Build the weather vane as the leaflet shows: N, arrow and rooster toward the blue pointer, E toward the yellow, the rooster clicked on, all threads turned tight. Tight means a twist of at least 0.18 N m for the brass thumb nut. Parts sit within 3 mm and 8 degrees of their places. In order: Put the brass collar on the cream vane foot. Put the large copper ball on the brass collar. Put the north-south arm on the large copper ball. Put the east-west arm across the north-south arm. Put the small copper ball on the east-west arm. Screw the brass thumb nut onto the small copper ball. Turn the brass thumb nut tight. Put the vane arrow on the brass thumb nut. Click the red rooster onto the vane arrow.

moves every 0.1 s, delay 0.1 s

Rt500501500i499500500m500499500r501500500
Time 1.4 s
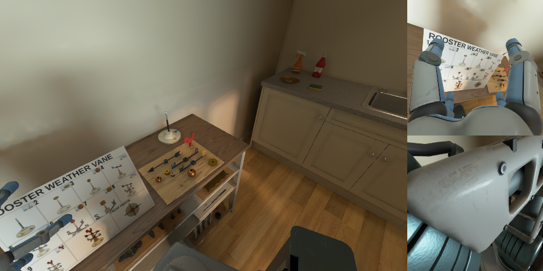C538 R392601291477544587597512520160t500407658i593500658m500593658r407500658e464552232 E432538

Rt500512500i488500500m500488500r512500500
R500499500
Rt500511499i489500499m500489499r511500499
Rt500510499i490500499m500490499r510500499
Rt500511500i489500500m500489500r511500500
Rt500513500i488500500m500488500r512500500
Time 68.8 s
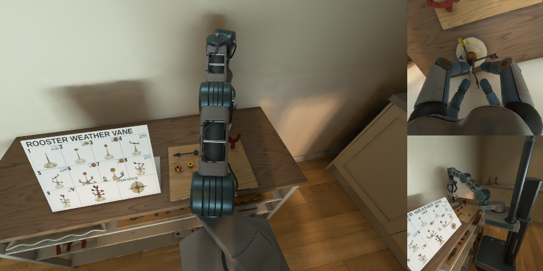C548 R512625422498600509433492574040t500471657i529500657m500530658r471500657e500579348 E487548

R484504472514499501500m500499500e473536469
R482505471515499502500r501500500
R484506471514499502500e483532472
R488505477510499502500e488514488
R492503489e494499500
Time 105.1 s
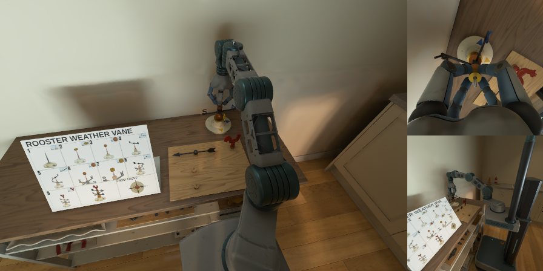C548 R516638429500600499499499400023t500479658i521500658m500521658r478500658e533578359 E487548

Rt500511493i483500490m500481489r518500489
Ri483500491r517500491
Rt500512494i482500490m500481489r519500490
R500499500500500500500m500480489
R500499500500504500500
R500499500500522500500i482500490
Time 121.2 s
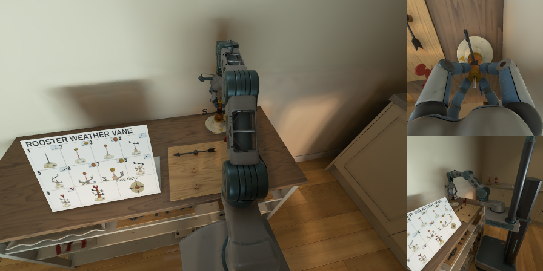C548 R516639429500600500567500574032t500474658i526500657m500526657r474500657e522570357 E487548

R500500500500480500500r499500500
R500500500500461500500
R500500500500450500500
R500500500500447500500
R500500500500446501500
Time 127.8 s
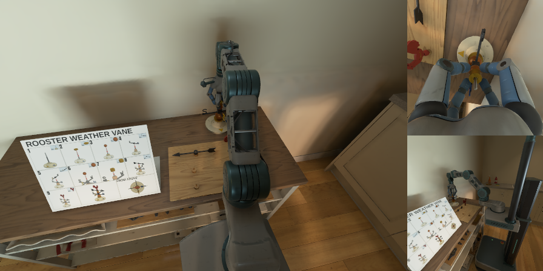C548 R516639429500600500532500595035t500473657i527500657m500527657r473500657e522570357 E487548

R500489500
R500478500
R497472493502500500500
R490471481506501501500
R485479472511502501500t500502499i498500499m500497499r502500499
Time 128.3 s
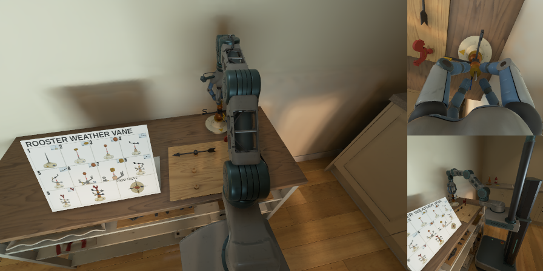C548 R515630427500600503532498595035t500473657i527500657m500527657r473500657e522564350 E487548

R484492470516502502500t500507497i490500496m500489496r511500496
R485502471518502503500t500502499i497500499m500495498r504500499
R485506468519503505500t500503499i494500498m500494498r506500498
R481511461520505507500t500496502i504500502m500503502r496500502
R477516454517506508500t500503499i495500498m500494498r506500498
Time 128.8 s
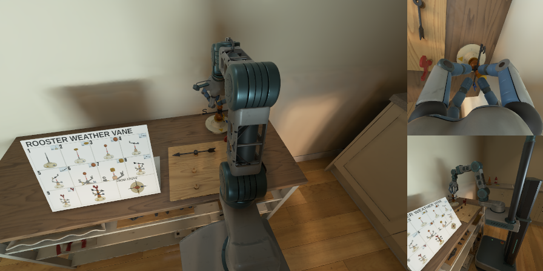C548 R507628412494594534538471588025t500477655i521500655m500520655r479500655e521548317 E487548

R475520453506507507500t500497502i505500503m500505503r496500503
R475523455493507505500t500501500i498500500m500498500r502500500
R476527458481507501500t500498501i505500502m500506502r495500502
R477530461475507498500t500500501i503500501
R478535465473506496500m500504501
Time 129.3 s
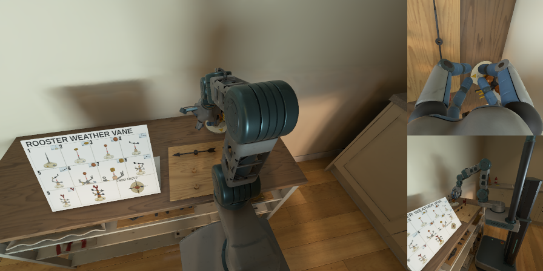C548 R494640388492595530552478583028t500475657i523500656m500522657r478500656e517547307 E487548

R481540469475505495500r498500501
R486543476483503496500
R490540483491502497500
R495530490
R498518496
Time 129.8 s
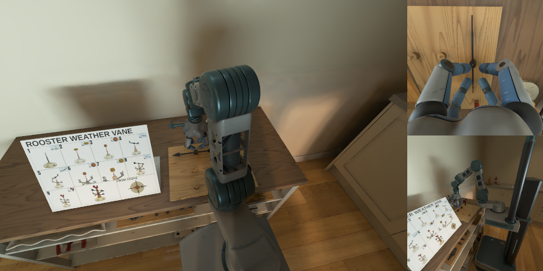C548 R487661374500600499557500582030t500475658i525500657m500525657r475500658e507550322 E487548

R500508499
R501502500
hold
hold
hold
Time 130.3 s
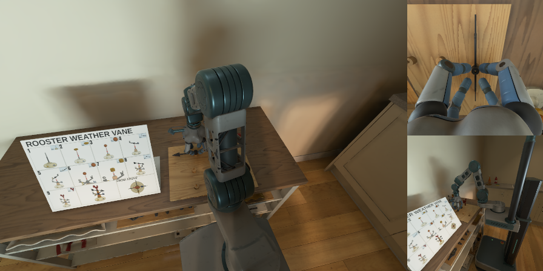C548 R487664373500600500557500582030t500475658i525500657m500525657r475500658e507550323 E487548

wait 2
R500504500
R499509501
R499513501
R500513500t500507500i495500501m500495501r506500500
R501509499t500505499i496500500m500496500r504500499
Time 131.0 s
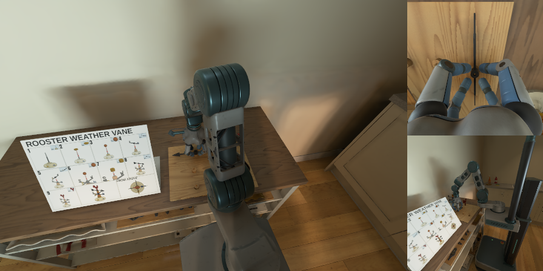C548 R486669373500600500557500582029t500477658i524500657m500524657r476500658e505552327 E487548

R500504500t500505498i493500497m500493497r508500497
Rt500505500i495500500m500495500r505500500
hold
Rt500501500r497500501
Rt500502498i497500498m500496498r504500498
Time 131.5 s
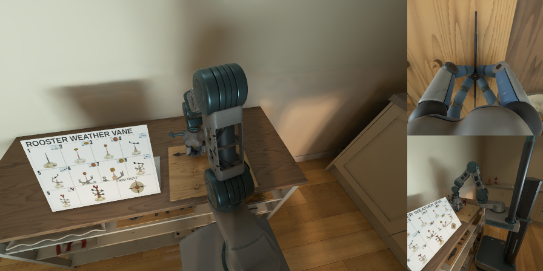C548 R486669373500600500557500582017t500483658i518500658m500519658r481500658e505552327 E487548

Rt500508495i489500493m500488493r512500493
Rt500510495i487500492m500486492r515500493
Rt500509496r513500494
Ri489500494r512500494
hold
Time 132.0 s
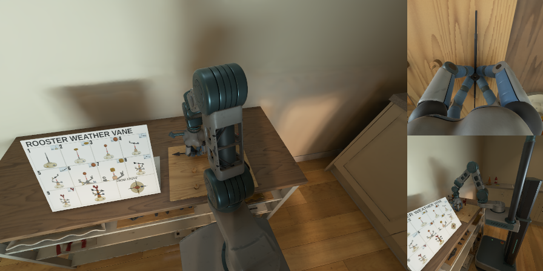C548 R486670373500600500557500582014t500484656i517500656m500517657r483500656e505552327 E487548

hold
R500498500
R500495500
R500491500
R501487501500499501500
R503479504501496501500
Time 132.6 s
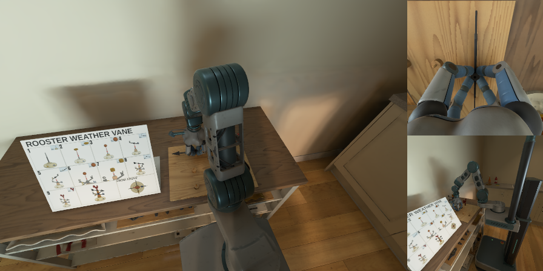C548 R486667373500600500557500582014t500484656i517500656m500517657r483500656e506551325 E487548

R506472509503492501500t500509495i487500493m500485491r514500493
R508470514507483501500t500511495i485500492m500483490r516500492
R511472518509475501500t500512494i483500491m500481489r517500491
R512476517510471500500
R510480516511470499500
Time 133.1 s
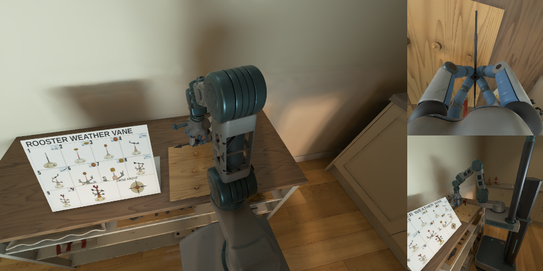C548 R490653380496599510531492595014t500484656i516500656m500517656r483500656e514548316 E487548

R508484514511470497500
R508486514511470496500
R508487513511470495500
R508487513510471494500
R508487512509471492500
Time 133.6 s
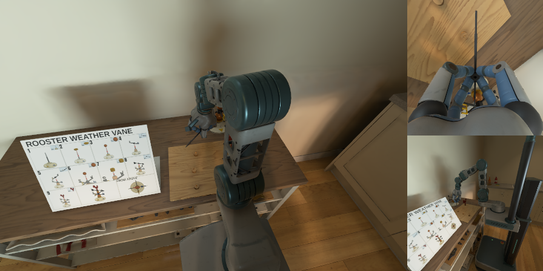C548 R495645388492596527475472593014t500484656i516500656m500517656r483500656e521547311 E487548

R507488512509471491500
R507489512508470490500
R508489513506470490500
R508489513506471489500
R507490513506471488500
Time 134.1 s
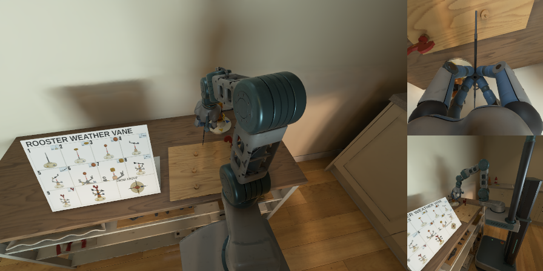C548 R498638395490593535426469560014t500484656i516500656m500517656r483500656e526547310 E487548

R506490513505471488500
R507490513505471487500
R508490513504471487500
R508489513503471487500
R508490514501471487500
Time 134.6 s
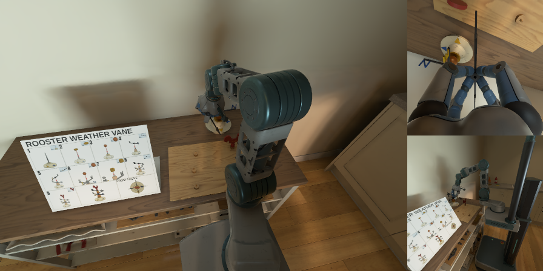C548 R503632403492592539401489504014t500484656i516500656m500517656r483500656e529547314 E487548

R508490515499471487500
R508490516497471487500
R509490517494472488500
R509491518492472489500
R510491519490472490500
